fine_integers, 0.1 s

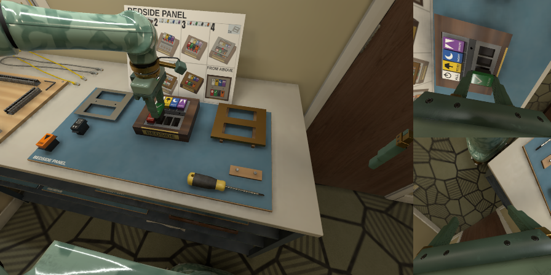R 378 -329 164, 0 1 -100, 40 92 1, 110. L 524 245 99, 0 0 -100, -100 -1 0, 44. Base. Head 12 52. Camera 157 16 474, 60 13 -79, 21 -98 0
37751,-32934,16392,-6335,-30766,-152,11000,52407,24480,9854,-22341,22041,59,4395,0,0,0,2078,9076

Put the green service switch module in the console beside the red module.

37770,-32946,16381,-6334,-30764,-153,11000,52457,24470,8603,-22339,22020,83,3612,3,-12,2,2075,9076
